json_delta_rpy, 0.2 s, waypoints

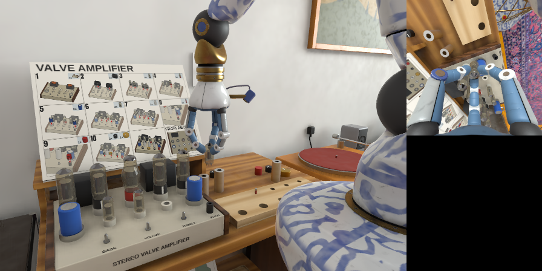R 397 165 980, 1 -1 -100, -63 78 -1, 14, tips 0 -16 145, 13 8 145, -13 7 145. Base. Camera -84 456 1151, 84 -48 -25, -49 -87 1

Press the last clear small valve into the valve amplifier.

{"arm": {"position": {"x": -1.6, "y": 91.3, "z": -0.1}, "rotation": {"roll": 0.7, "pitch": 0.0, "yaw": 4.0}, "grip": 0.00, "thumb": {"thumb_x": 0.0, "thumb_y": 18.9, "thumb_z": -10.9}, "index": {"index_x": -24.1, "index_y": -14.0, "index_z": -16.1}, "middle": {"middle_x": 23.9, "middle_y": -14.1, "middle_z": -17.0}}, "base": {"forward": 0.1, "left": 0.1, "turn_left": 0.0}}
